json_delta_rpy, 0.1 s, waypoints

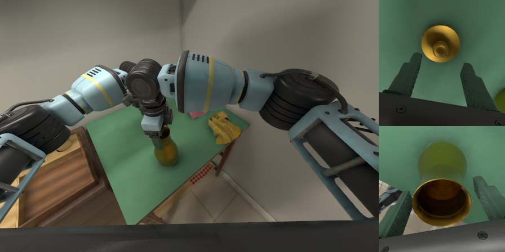R 456 88 155, -1 0 -100, 100 -9 -1, 81. L 642 195 81, -1 0 -100, -58 -82 1, 52. Base. Camera 191 -2 509, 66 -1 -75, -2 -100 0

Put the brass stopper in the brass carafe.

{"right": {"position": {"x": -0.2, "y": 1.2, "z": -4.2}, "rotation": {"roll": -0.1, "pitch": -0.2, "yaw": 0.2}, "grip": 0.44}, "left": {"position": {"x": 3.3, "y": -1.9, "z": -15.4}, "rotation": {"roll": -0.3, "pitch": -0.3, "yaw": -0.2}}, "base": {"forward": -0.2, "left": 0.1, "turn_left": 0.0}}
